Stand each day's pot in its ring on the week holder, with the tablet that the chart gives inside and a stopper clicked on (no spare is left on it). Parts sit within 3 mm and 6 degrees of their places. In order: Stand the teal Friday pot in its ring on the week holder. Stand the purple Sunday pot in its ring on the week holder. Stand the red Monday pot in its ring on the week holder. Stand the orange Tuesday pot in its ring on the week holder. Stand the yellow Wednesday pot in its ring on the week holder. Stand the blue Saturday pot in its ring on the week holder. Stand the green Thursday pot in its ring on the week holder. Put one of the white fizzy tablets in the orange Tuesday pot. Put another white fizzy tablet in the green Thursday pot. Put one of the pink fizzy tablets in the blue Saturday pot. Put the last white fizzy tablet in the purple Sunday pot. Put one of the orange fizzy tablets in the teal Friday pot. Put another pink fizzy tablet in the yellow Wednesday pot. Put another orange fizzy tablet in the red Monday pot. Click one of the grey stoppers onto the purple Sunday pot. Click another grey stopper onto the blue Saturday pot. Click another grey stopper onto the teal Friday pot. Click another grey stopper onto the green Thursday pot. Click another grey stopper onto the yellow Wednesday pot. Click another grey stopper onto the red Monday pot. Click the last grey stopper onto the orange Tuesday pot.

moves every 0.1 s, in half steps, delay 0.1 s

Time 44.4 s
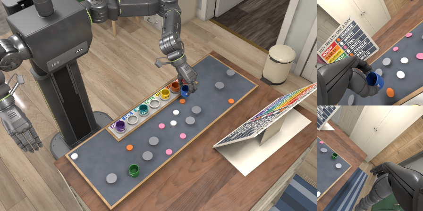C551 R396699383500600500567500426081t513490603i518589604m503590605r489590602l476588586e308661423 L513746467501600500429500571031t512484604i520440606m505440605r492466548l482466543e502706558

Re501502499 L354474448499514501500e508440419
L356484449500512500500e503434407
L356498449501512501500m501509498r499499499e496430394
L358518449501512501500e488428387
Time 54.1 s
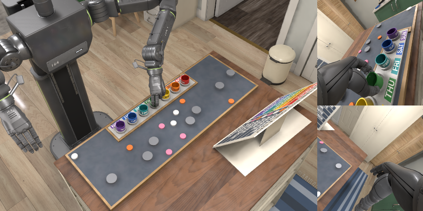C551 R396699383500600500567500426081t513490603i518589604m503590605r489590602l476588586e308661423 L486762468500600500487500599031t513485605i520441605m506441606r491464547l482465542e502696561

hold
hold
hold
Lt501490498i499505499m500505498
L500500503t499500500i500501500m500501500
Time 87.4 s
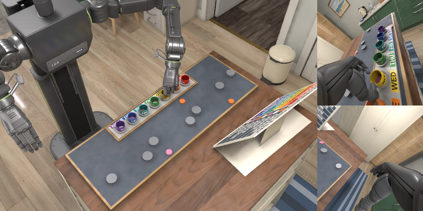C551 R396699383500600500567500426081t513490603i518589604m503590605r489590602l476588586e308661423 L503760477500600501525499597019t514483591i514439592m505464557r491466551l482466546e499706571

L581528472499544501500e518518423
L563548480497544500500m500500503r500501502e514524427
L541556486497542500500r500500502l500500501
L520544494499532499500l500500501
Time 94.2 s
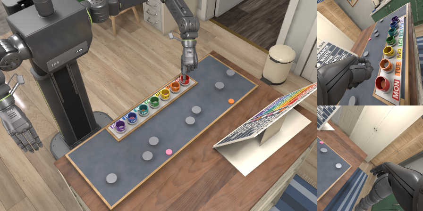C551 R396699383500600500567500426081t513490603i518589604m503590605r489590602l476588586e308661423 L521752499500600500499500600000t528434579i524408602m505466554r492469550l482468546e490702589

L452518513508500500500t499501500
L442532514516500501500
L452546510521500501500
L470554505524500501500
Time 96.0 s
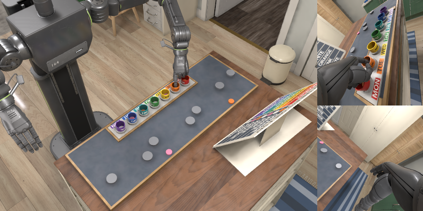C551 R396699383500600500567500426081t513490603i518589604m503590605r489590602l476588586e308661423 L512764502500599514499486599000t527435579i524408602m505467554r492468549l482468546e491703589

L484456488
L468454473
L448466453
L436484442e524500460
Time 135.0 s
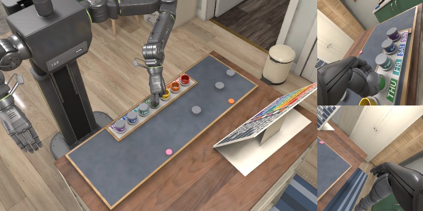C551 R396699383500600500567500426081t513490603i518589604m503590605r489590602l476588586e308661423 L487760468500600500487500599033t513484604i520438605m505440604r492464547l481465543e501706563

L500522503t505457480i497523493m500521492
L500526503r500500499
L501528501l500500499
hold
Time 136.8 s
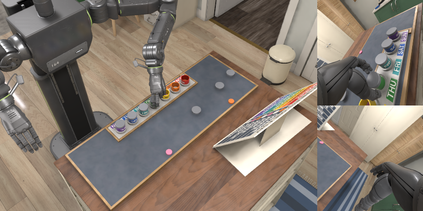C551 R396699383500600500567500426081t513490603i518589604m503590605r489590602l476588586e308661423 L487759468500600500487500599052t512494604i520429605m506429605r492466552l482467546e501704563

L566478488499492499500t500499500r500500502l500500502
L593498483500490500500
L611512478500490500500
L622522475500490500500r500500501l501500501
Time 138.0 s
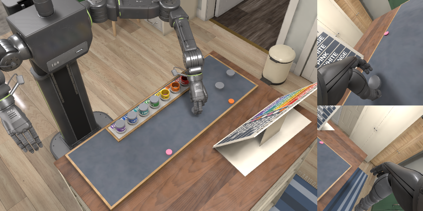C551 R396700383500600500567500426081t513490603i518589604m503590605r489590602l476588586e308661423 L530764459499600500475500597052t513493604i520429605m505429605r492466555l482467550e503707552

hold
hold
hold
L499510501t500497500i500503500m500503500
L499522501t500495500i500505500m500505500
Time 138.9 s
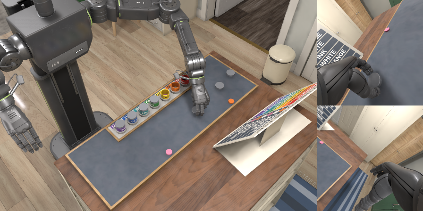C551 R396699383500600500567500426081t513490603i518589604m503590605r489590602l476588586e308661423 L530768459500600500475500597039t513487604i520435605m505436605r492466555l482467550e503708551

L499502501t500499500i500505500m500505500
L497500503i500501500m500501500
L490492507t500492499i500502500m500503499l500500499
L479484513t501484497i499505499m500505498r500500497l501500498
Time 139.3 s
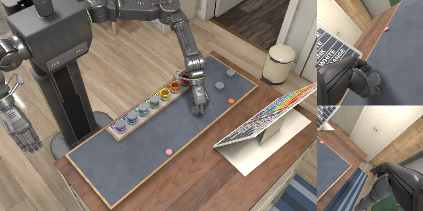C551 R396699383500600500567500426081t513490603i518589604m503590605r489590602l476588586e308661423 L530768459500600500475500597036t513487604i520438605m505438605r492466555l482467550e503708551

L460472525t501481496i499508498m500508497
L440462537l501500498
L422450547t501482496i499510498m500510497r500500498l500500498
L408442556r500500498l500500498
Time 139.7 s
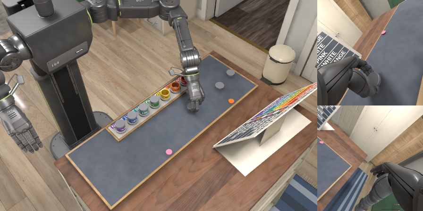C551 R396699383500600500567500426081t513490603i518589604m503590605r489590602l476588586e308661423 L523763464500600500475500597034t513485604i520439605m505439605r492466552l483467547e502706559

L401438561t502482496r500500498l500500498
L398440561
L403458559t502481496i499509498r500500498l500499498
L411482553
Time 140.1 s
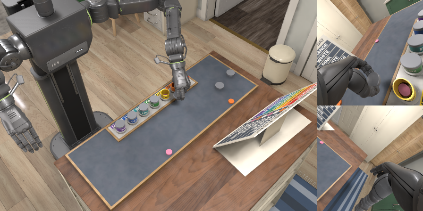C551 R396699383500600500567500426081t513490603i518589604m503590605r489590602l476588586e308661423 L507755473501600499475501597033t513485604i520439605m506439605r492466550l482467545e500703570

L432506543
L453520530r500499498l500499499
L472520518
hold
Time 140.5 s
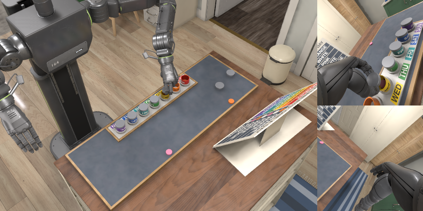C551 R396699383500600500567500426081t513490603i518589604m503590605r489590602l476588586e308661423 L499756478500600500475500597033t513485604i520439605m506439605r492465548l482465544e498704575

hold
Lr499499499l500499499
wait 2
L497502500
L497506500e503494494
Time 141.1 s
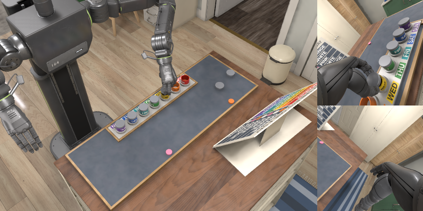C551 R396699383500600500567500426081t513490603i518589604m503590605r489590602l476588586e308661423 L498757478500600500475500597033t513485604i520439605m506439605r491464547l481464543e498704576

L497510500
L499514501
L499514501
L499512501
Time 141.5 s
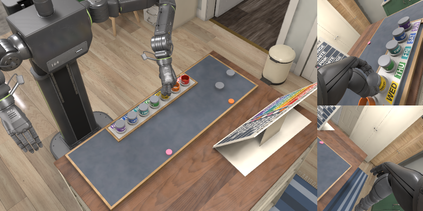C551 R396699383500600500567500426081t513490603i518589604m503590605r489590602l476588586e308661423 L498759478500600500475500597033t513485604i520439605m506439605r491464547l481464543e498703575

L499508501
hold
hold
hold
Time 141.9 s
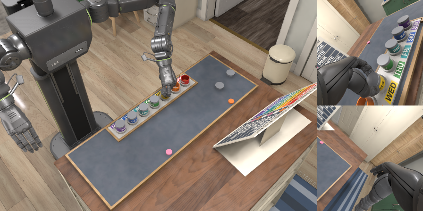C551 R396699383500600500567500426081t513490603i518589604m503590605r489590602l476588586e308661423 L498759478500600500475500597033t513485604i520439605m506439605r491464547l481464543e498704575

L499508501t504470490i498514496m499514495r500500501l500501501
L499510501t506457481i497522493m499521492
L499516501t506457480m499521491
L500520503t506457480i497522493l501500500
L500524503
L501528501t505457480r500499499
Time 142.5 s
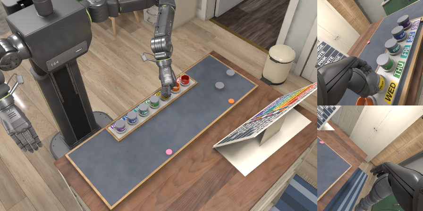C551 R396699383500600500567500426081t513490603i518589604m503590605r489590602l476588586e309661423 L497760478500600499475501597032t513484604i519439605m504440604r491464548l482465543e498704575

L501528501
hold
hold
hold
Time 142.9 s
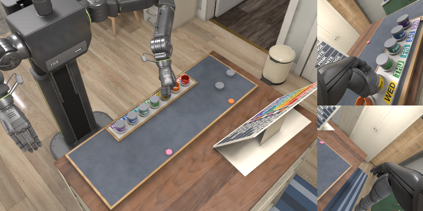C551 R395699384500600500567500426081t513490603i518589604m503590605r489590602l476588586e308661423 L497760478501600499475501597032t513484604i518440605m504440604r491463547l482465543e498704575

L501512501t502476493i500512497m500511497
L501504501t500499500i500500501m500501500
L501500501t500501500i500499500m500499500
L500498503t500501500i499498500m500498500
Li499498499m500498500
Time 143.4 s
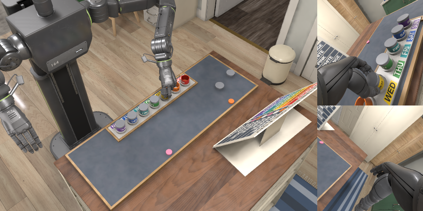C551 R396700383500600500567500426081t513490603i518589604m503590605r489590602l476588586e308661423 L498761478500600500475500597037t513488604i519438605m504439604r491463547l482465543e498704575

L499492504t500501500i500497500m500497500
L497492503t500508500i500491501m501491501r500502502l500500501
L500490503i501490501m501490501r500501503l501502503
L506480503t500504500i501494500m501493501r500502505l500502504
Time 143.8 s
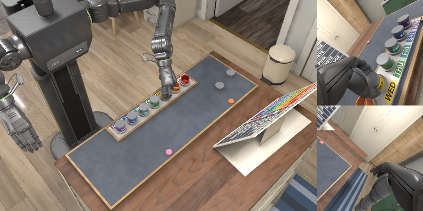C551 R396699383500600500567500426081t513490603i518589604m503590605r489590602l476588586e308661423 L498760478500600500475500597051t513493604i519430606m504431605r491465549l482466544e498704575

L517468505500498500500i501499500m501498501r500500504l500501502
L546470513500492500500t500499500r500500502l500500501
L578480522500484500500t500499500m500501500r500500502l500500501
L608496528500478500500t500499500
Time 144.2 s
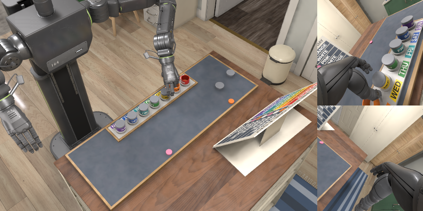C551 R396699383500600500567500426081t513490603i518589604m503590605r489590602l476588586e308661423 L504756480500600500471500596053t513494604i520429606m505429606r492465553l482467547e497703577

L628508533500474500500r500500502l500500501
L637516536500474500500l501500501
L641520537500474497500r500500501l501500501
L641520537500474497500l500500501
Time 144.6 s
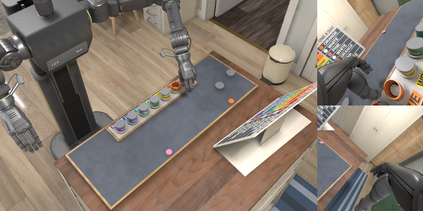C551 R396699383500600500567500426081t513490603i518589604m503590605r489590602l476588586e308661423 L524758485499600500459500591052t513493604i520429606m505429605r492465554l482467548e497703578

L641520537500472497500r500501501l500500502
L640520536500472497500e513504469
L634522536500474497500e515502464
L617522531500480497500
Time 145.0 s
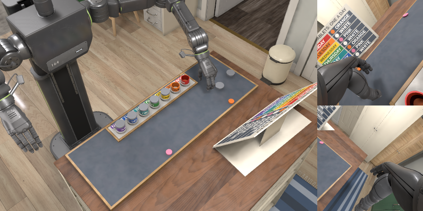C551 R396699383500600500567500426081t513490603i518589604m503590605r489590602l476588586e308661423 L546761490499600500446500584052t513493604i520429606m505429605r492466556l482467550e498704574

L596522527
L561514517
hold
hold
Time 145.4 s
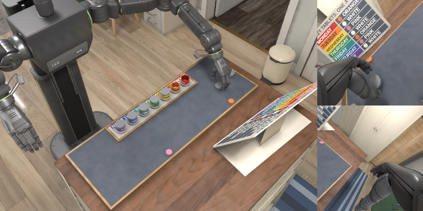C551 R396699383500600500567500426081t513490603i518589604m503590605r489590602l476588586e308661423 L559764494500600500442500581052t513493604i520429606m505429605r492466556l482467550e500705570

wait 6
L497500500
hold
hold
L499510499t500495500i500504500m500505500
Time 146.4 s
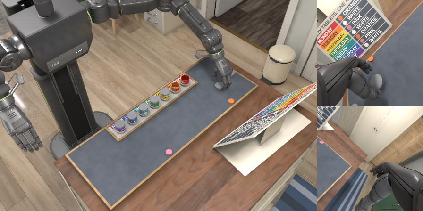C551 R396699383500600500567500426081t513490603i518589604m503590605r489590602l476588586e308661423 L559764493500600500442500581052t513493604i520429606m505429605r492466556l482467550e500705570

L499520499
L499526499t500495500i500504500m500505500
L499522501t500496500i500505500m500505500
L499514501t500496500i500505500m500505500
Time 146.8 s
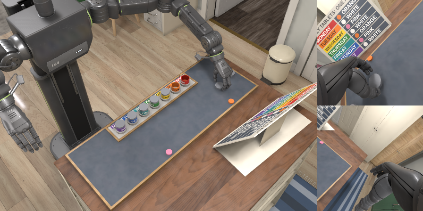C551 R396699383500600500567500426081t513490603i518589604m503590605r489590602l476588586e308661423 L559767493500600500442500581042t513488604i520433606m505435605r492466556l482467550e500706569

Lt500496500i500506500m500505500
Lt500501500i500506500m500501500
L496498502i500504500
L489492503t500493499i500503499m500503499r500500499l500500499
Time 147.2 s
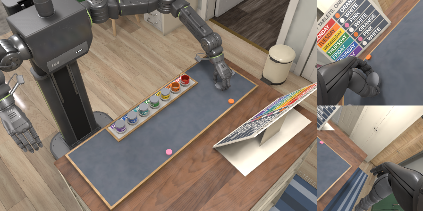C551 R396699383500600500567500426081t513490603i518589604m503590605r489590602l476588586e308661423 L559768493500600500442500581037t513487605i520439606m505438606r492466556l482467550e500706568

L476484505t501485498i500504499m500506498r500500497l501500498
L454472508t501489499i500502499m500504499
L428462512t501490499i499504499m500505499r500500497l501500498
L407450517t501489498i499506498m500506498l501500498
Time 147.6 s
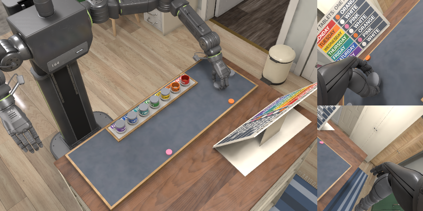C551 R396699383500600500567500426081t513490603i518589604m503590605r489590602l476588586e308661423 L555766494501600500441500581034t513485604i520439605m505438605r492466553l482467548e498705573

L392442519t501487498i499507499m500507498r500500498
L383436519t501485497i499508499m500508498r500500498l500500498
L380440519t501483497r500500498l500500498
L386458519500502503500t501482496i499509498m500508498r500500498
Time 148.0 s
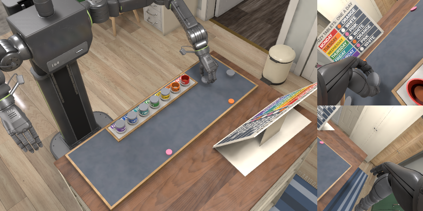C551 R396699383500600500567500426081t513490603i518589604m503590605r489590602l476588586e308661423 L539757496501600500441501581034t513485604i520439605m505439605r492467551l482467546e493703584

L396480517r500499498l500500498
L420506515l500499498
L442520512
L466520507
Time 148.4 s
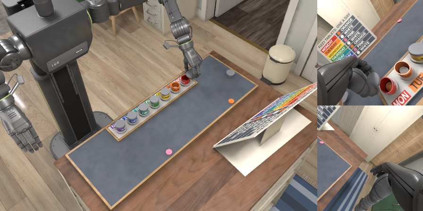C551 R396699383500600500567500426081t513490603i518589604m503590605r489590602l476588586e308661423 L524755499501600500442501581033t513485604i520439605m505439605r492466548l482466544e490702590

L483512503t501485497i499507498m500507498r500499499l500499499
Lt501488498i499506499m500506498
hold
Lr499499499
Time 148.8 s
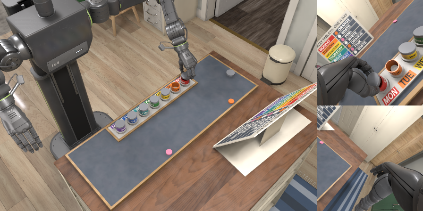C551 R396699383500600500567500426081t513490603i518589604m503590605r489590602l476588586e308661423 L521757499500600500442500582034t513485604i520439605m505439605r492465547l482465543e489702591

hold
L499500501
L499504501
L497508500
L497512500
